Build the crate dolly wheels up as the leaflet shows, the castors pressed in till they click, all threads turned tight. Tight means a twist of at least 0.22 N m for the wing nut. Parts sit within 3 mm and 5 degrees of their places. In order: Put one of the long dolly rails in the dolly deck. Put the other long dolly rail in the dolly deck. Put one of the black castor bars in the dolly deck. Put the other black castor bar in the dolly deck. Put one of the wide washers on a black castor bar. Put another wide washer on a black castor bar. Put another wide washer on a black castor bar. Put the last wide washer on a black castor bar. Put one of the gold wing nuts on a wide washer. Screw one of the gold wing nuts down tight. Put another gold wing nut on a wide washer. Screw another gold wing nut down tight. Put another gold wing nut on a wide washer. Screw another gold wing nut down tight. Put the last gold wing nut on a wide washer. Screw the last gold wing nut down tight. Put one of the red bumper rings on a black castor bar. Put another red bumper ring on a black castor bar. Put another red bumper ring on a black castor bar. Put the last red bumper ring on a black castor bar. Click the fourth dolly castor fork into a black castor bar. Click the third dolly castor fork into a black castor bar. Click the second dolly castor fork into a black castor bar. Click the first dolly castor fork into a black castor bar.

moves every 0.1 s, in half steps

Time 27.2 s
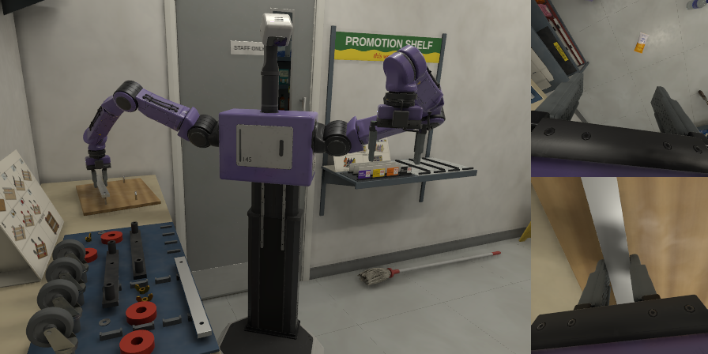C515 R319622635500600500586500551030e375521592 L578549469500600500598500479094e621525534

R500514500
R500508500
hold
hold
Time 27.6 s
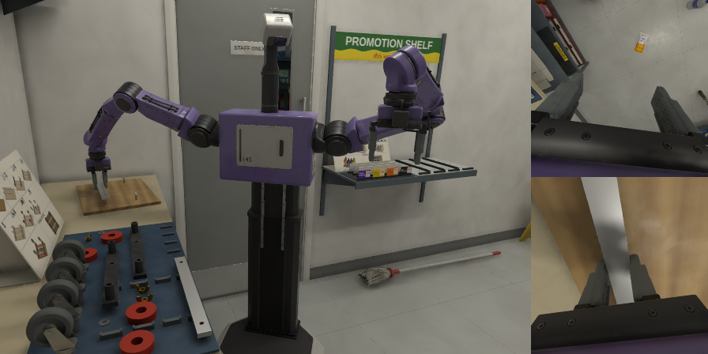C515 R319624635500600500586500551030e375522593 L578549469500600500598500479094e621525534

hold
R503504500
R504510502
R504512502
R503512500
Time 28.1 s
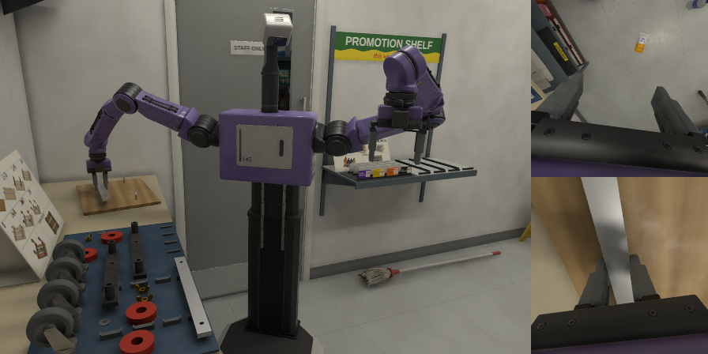C515 R319625636500600500586500551030e375523593 L578549469500600500598500479094e621525534

R500508500
R500506500
R500504500
hold
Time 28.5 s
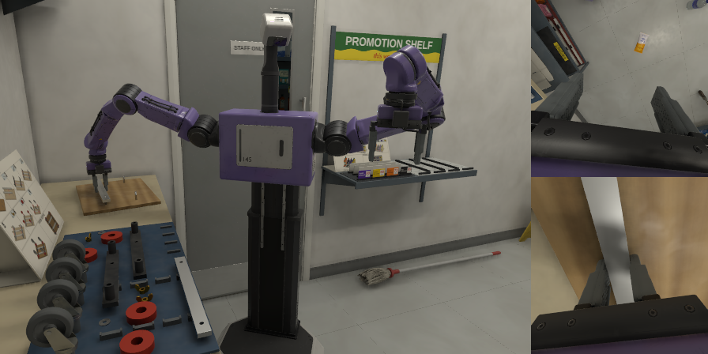C515 R319627636500600500586500551030e374524594 L578549469500600500598500479094e621525534

hold
hold
R503506500
R501514502
R501520502
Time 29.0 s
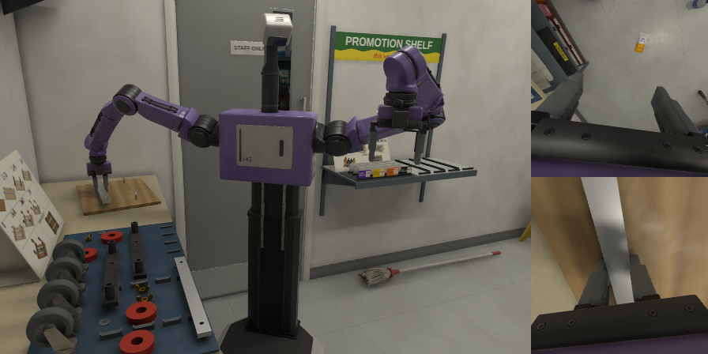C515 R319628636500600500586500551030e374524594 L578549469500600500598500479094e621525534

R500520500
R502516499
hold
R502502499
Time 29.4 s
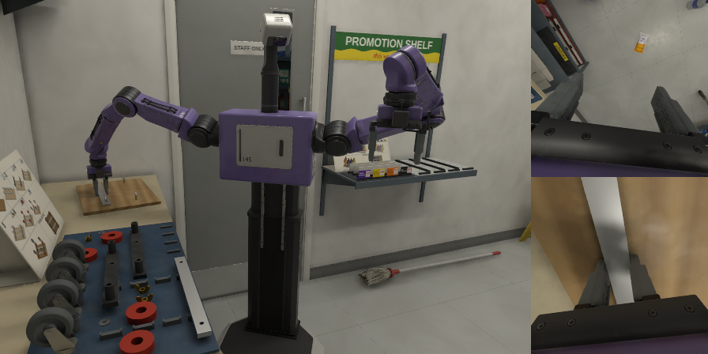C515 R319631636500600500586500551030e373526595 L578549469500600500598500479094e621525534

R500500500500500500514
hold
hold
hold
R500498500
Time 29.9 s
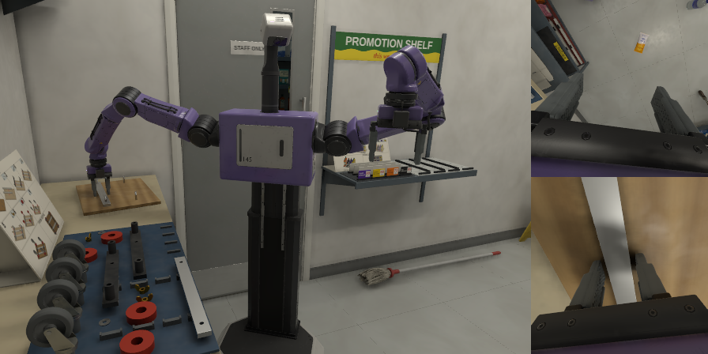C515 R319631636500600500586500551044e373526595 L578549469500600500598500479094e621525534

R500486500
R503468497
R509452485
R516444466500502500500
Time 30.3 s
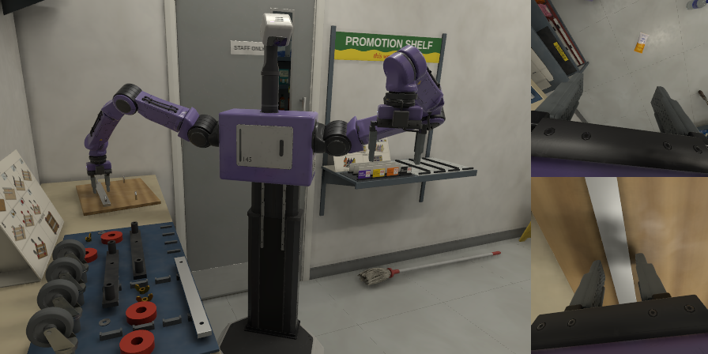C515 R320626635500600500586500551044e374524594 L578549469500600500598500479094e621525534

R530444435
R543450406500502500503
R554458379e553428416
R563466362500502500500e561432407
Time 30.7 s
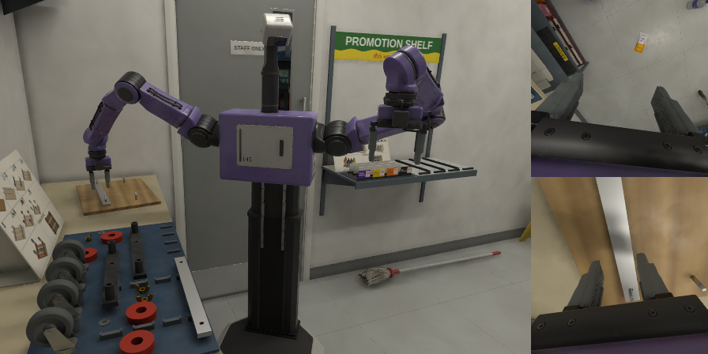C515 R325619623499600500587501550047e380513585 L578549469500600500598500479094e621525534

R570472351e567440405
R575480347499502498500e572448408
R577484348500504497500
R577488348
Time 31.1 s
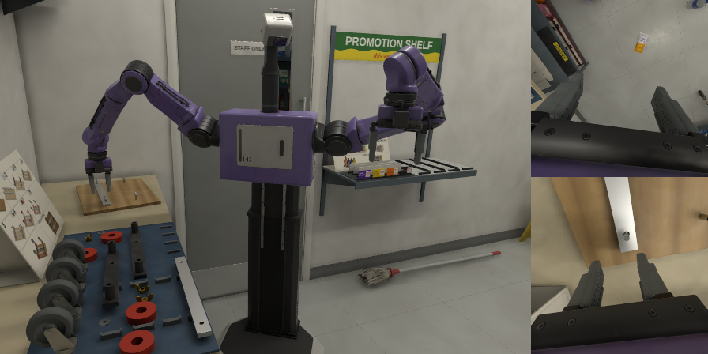C515 R338615596499600501588501548047e391504569 L578549469500600500598500479094e621525534

R579490349499504498500
R580494351e586476425
R583494351499504498500
R584496353
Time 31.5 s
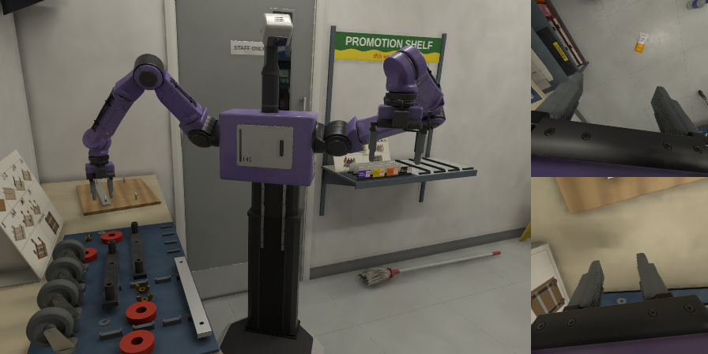C515 R350614573499600501588501547047e405499557 L578549469500600500598500479094e621525534

R587498353499504498500
R590498353499504498500e597496442
R591500355e598502446
R595500357499504498500e600506452
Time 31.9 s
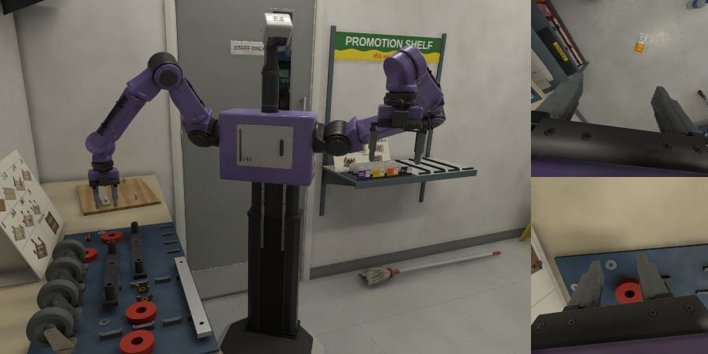C515 R364613550499600501589501545047e421498547 L578549469500600500598500479094e621525534

R598502357e599510461
R600500360499504498500e599514466
R602500361499504498500e589512477
R604502365500504497500e566500493
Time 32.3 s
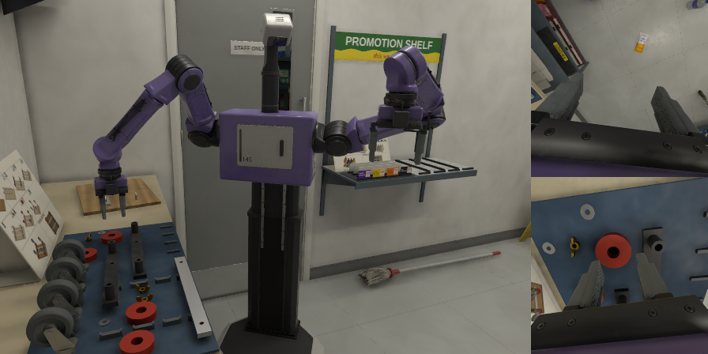C515 R377613530499600501590501543047e437500541 L578549469500600500598500479094e621525534

R607502365499504498500e540490509
R609500368499504498500e520486515
R612500368e508488514
R612498368497504497500e508496504
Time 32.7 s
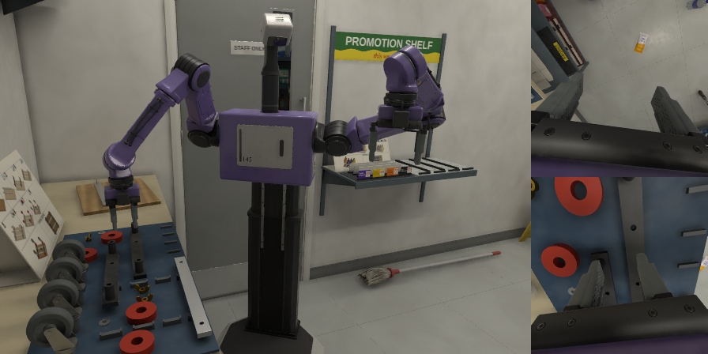C515 R396614507499600501591500541047e443499542 L578549469500600500598500479094e621525534

R616498370e503504495
R617498372499504498500e504514486
R620500375499504498500e501520482
R620500378497504500500e501528473
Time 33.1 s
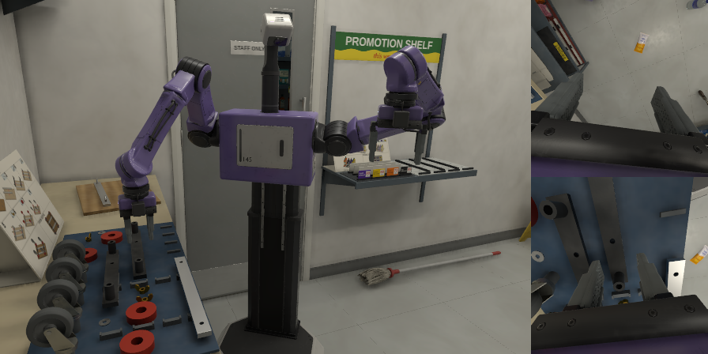C515 R415614487500600501592500539047e444500541 L578549469500600500598500479094e621525534

R621500379497504500500e502534468
R622500381e500544462
R623502382499504498500e496554457
R622502384e496564454
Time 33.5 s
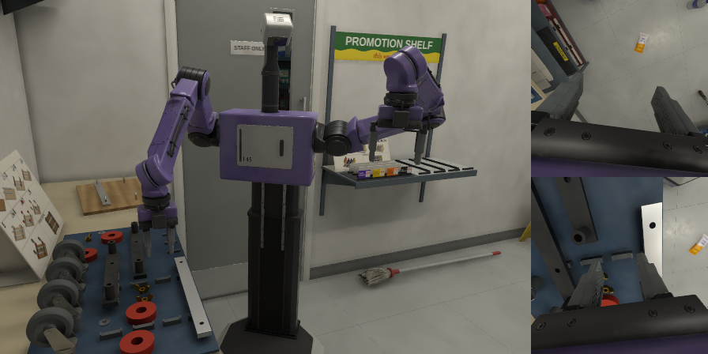C515 R434614469500600501593500538047e445507535 L578549469500600500598500479094e621525534

R615502391e498572453
R601502406497502500500e503572456
R571502435
hold
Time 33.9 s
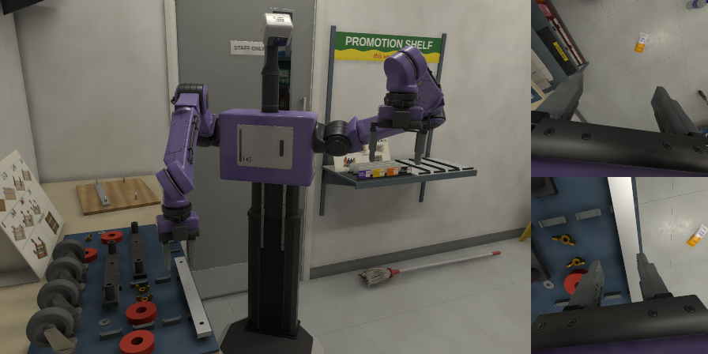C515 R449614454500600501593500536047e445518528 L578549469500600500598500479094e621525534

hold
hold
R499500498
hold
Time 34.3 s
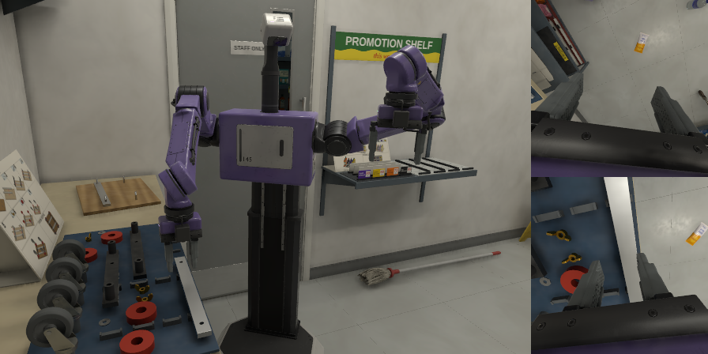C515 R450614454500600500593500536047e445519527 L578549469500600500598500479094e621525534

hold
R500500500
R508500494
R522502482e498524488
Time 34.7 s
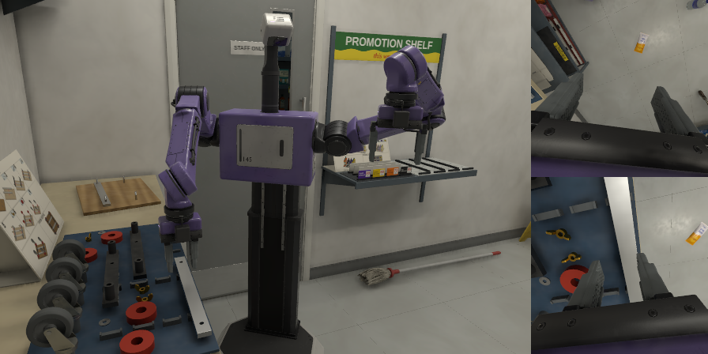C515 R451614453500600500593500537047e445519527 L578549469500600500598500479094e621525534

R527510476e497534484
R522518480
R511520488
R505514496
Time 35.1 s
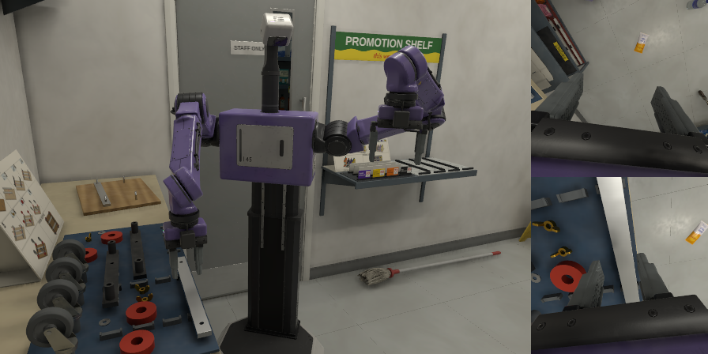C515 R454616450500600500593500537047e445524525 L578549469500600500598500479094e621525534

hold
R500502500
hold
hold
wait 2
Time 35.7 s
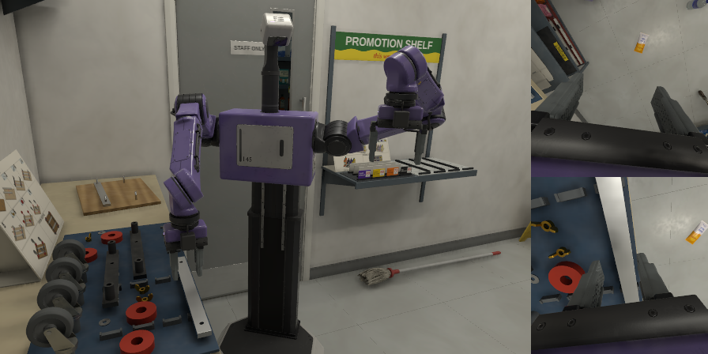C515 R454618450500600500593500537047e445525525 L578549469500600500598500479094e621525534

R503510503
R505520506
R505538506
R505548506
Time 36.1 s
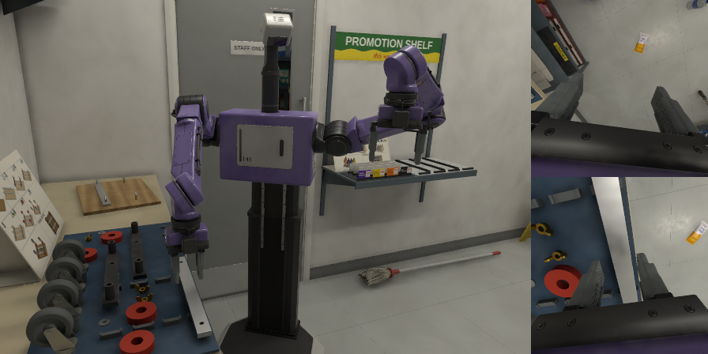C515 R455621451500600500593500536047e446526524 L578549469500600500598500479094e621525534

R503552503
R501546502
R501536502
R500526500
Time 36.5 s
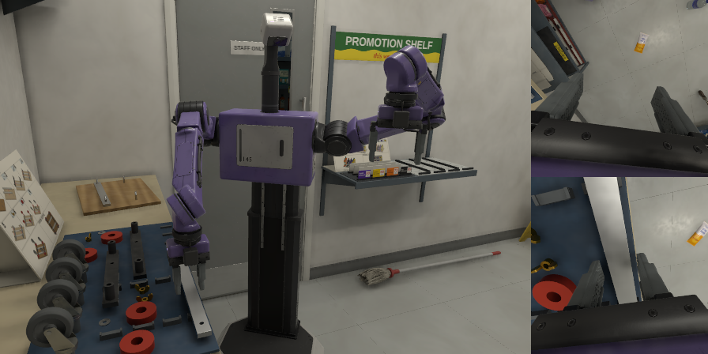C515 R455628451500600500593500536047e446530523 L578549469500600500598500479094e621525534

R500516503
R500508500
hold
R500502500500500500460
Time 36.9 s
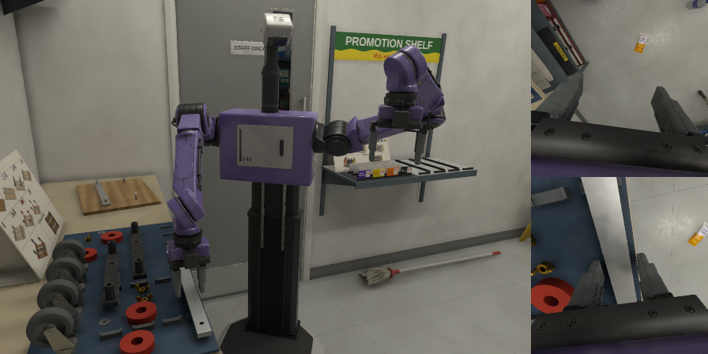C515 R455630451500600500593500537047e446532523 L578549469500600500598500479094e621525534

R500500500500500500460
R498500501500500500460
R498500501500500500490
R500500500500500500490
R500500500500500500490
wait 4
R500484500
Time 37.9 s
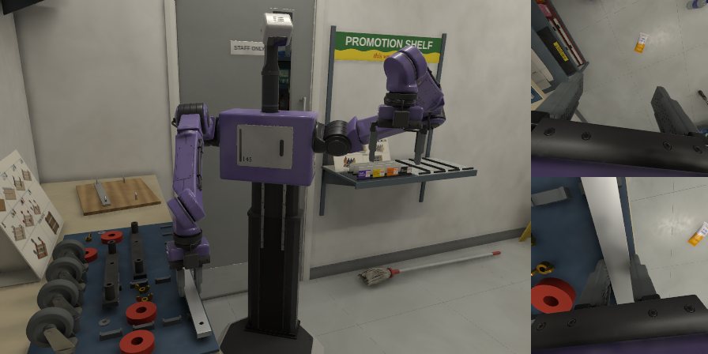C515 R455630451500600500593500537030e446532523 L578549469500600500598500479094e621525534

R498466501500502500500
R493440503500508500500
R486422511500514500500
R472410525500520500500
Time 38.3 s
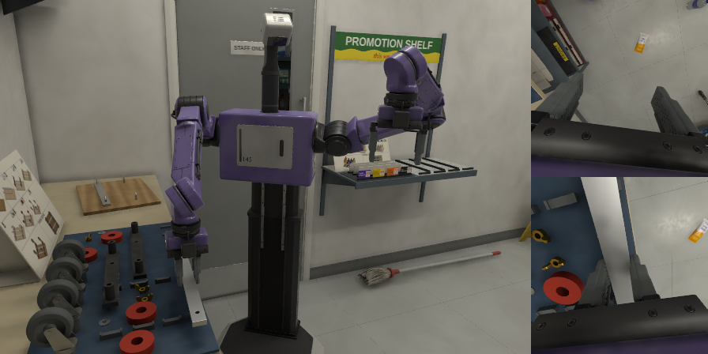C515 R454621452500600500595500532030e446526524 L578549469500600500598500479094e621525534

R456410538500526500500
R435414553500532500500
R417422569500536500500
R400430583502542499500
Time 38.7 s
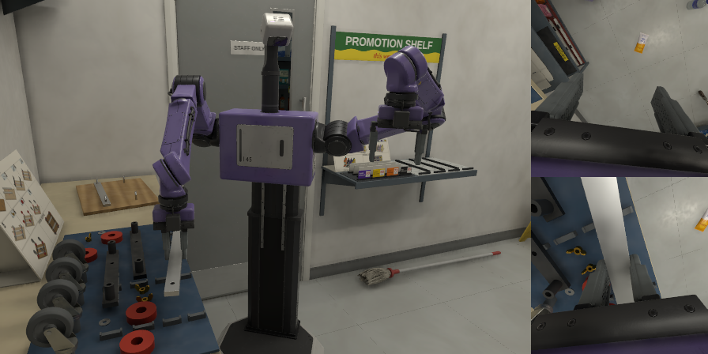C515 R444608460500600499599500515030e442512531 L578549469500600500598500479094e621525534

R389440595502548499500
R381450604503554500500
R377460609503558500500
R377468612503560500500
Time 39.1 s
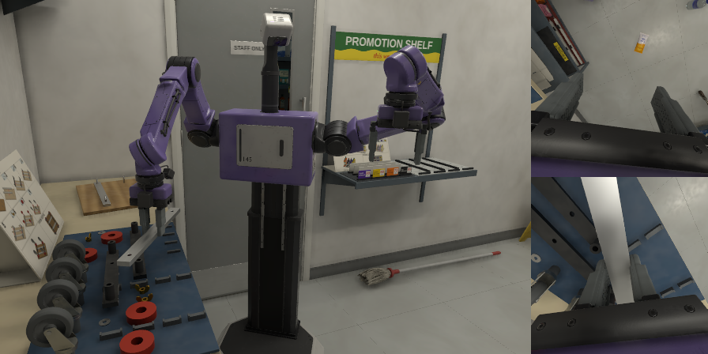C515 R425601476500600500599500486030e436499542 L578549469500600500598500479094e621525534

R378472616500562500500
R379478618500564500500
R381482620501568502500
R383488623503570500500
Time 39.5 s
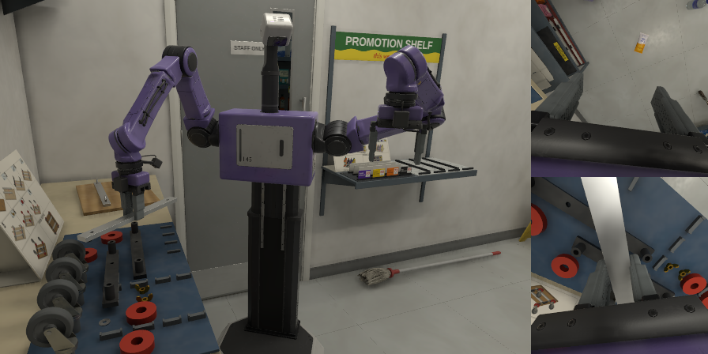C515 R406597494500600499588500453030e431490554 L578549469500600500598500479094e621525534

R386490623503570500500
R388492626502572499500
R391494629500572500500
R393498632501572502500
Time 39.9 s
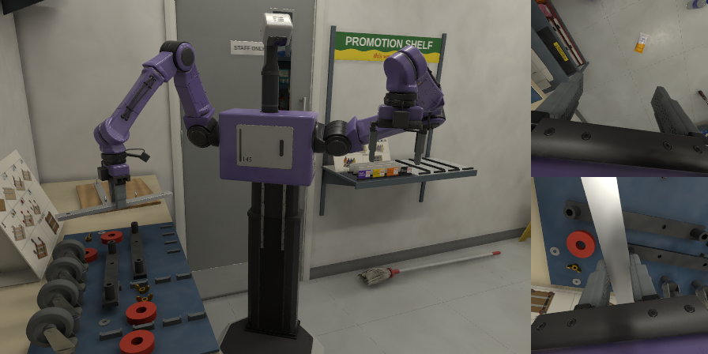C515 R391596511500600500567500426030e428486563 L578549469500600500598500479094e621525534

R396498635501572502500
R399500636501572502500
R401502639501572502500e479496525
R407504642503570500500e487504500
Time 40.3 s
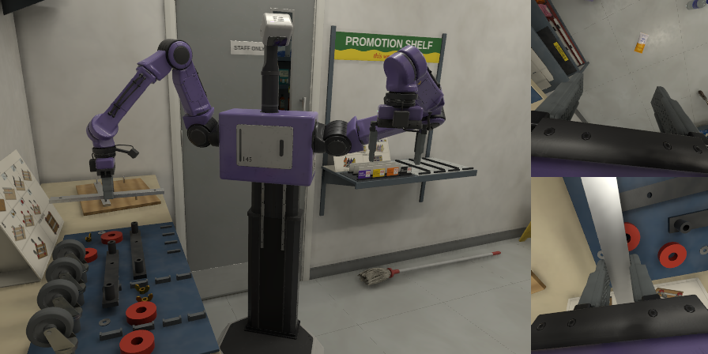C515 R372597535500600500529500404030e424485569 L578549469500600500598500479094e621525534

R408506644503568500500e486510486
R411508644501566502500e476514480
R412508646501564502500e463520483
R413512647501562502500e446520497
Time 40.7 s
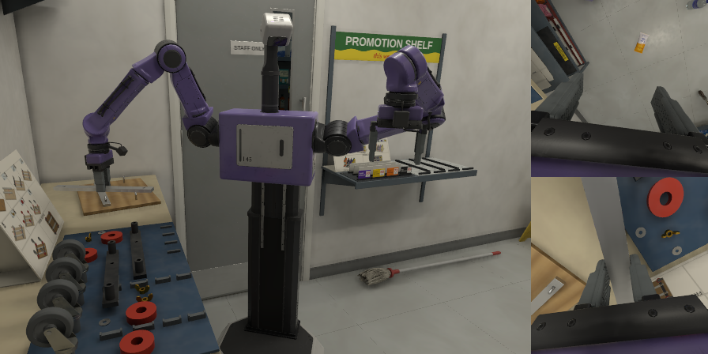C515 R359598557501600500493500400030e420486567 L578549469500600500598500479094e621525534

R414516649501558502500e434524510
R417522649501556502500e422526524
R422530648501552502500e418534523
R430536639501546502500e414542518
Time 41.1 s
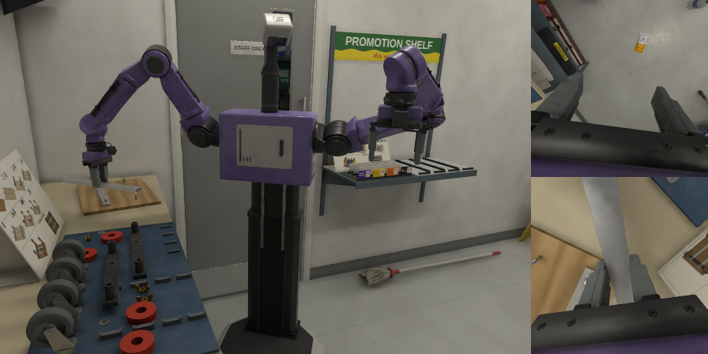C515 R346603579501600499463500407030e409490570 L578549469500600500598500479094e621525534

R437544628504540502500e417546521
R449550605504534502500e425546525
R459556582504526502500e433546526
R473552555501520502500e448540521
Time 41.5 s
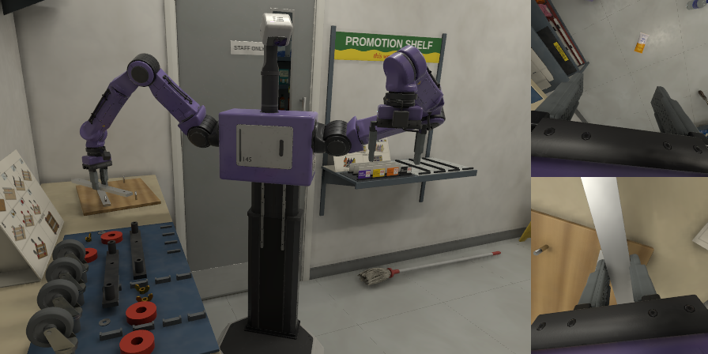C515 R338611595501600500447501415030e396498574 L578549469500600500598500479094e621525534

R484544534501514502500
R493528516
hold
hold
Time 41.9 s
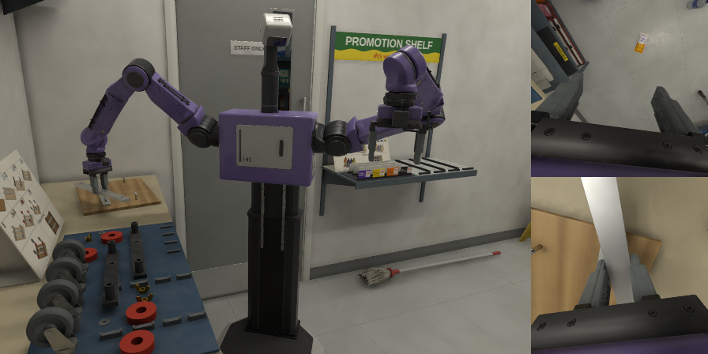C515 R336616598501600500443501418030e391502576 L578549469500600500598500479094e621525534

R501498502
hold
hold
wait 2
B502500492
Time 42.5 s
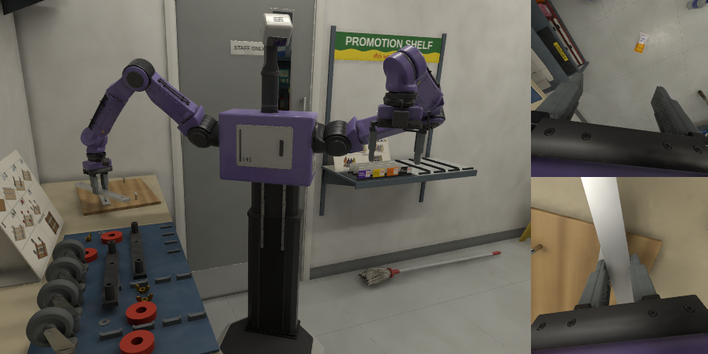C515 R336616598500600501443501418030e391502576 L578549469500600500598500479094e621525534

B507500478
L499500498 B512500460
R497500500 B516499446
L493502495 B518499435
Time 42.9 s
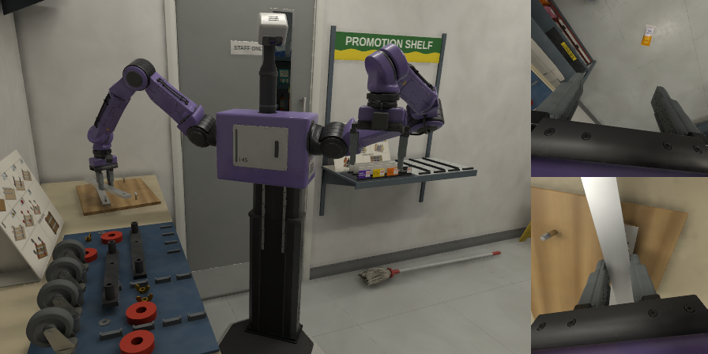C515 R336616614500600501433501426030e389502583 L560549456500600500594500467094e613525518

R500500503 B520499429
R501498504 B521499428
L501498502 B521499429
B519499435
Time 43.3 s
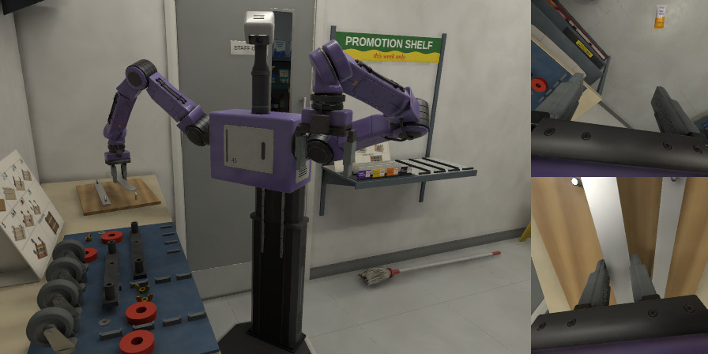C515 R341616641501600500420501441030e386502599 L527549440500600500586500449094e592525490

B516499445
B512499459
R502496499 B508500475
L507500502
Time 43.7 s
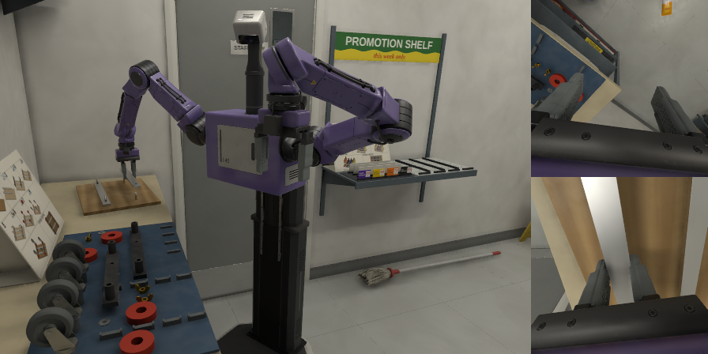C515 R345616653501600500414501449030e385502609 L509549434500600500580500440094e576525474

R502496496 L508500501
hold
L504500499
hold
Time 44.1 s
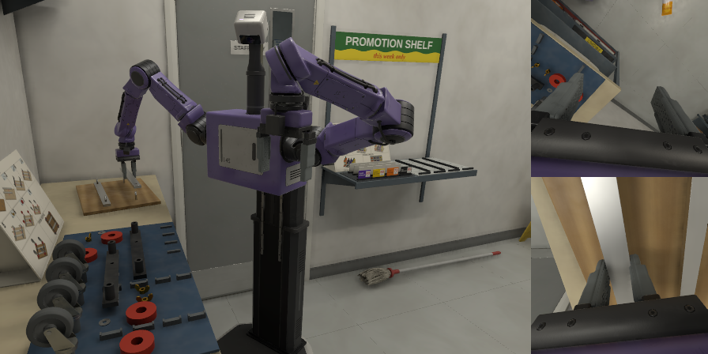C515 R345616653501600500414501449030e385502609 L510549434500600500580500440094e576525474

hold
hold
hold
R499500498
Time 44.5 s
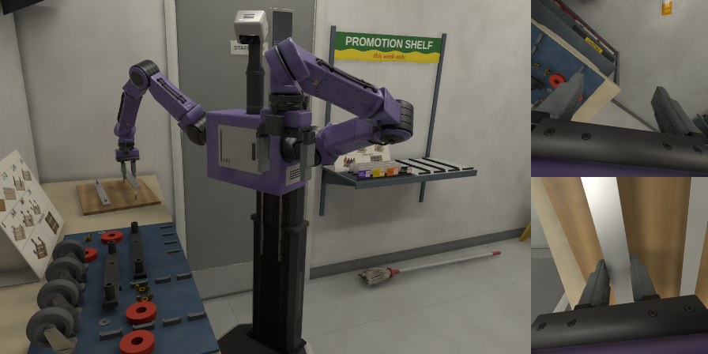C515 R345616653501600500414501449030e385502609 L510549434500600500580500440094e577525474

R497504497
R496510498
R496512498
R499508498
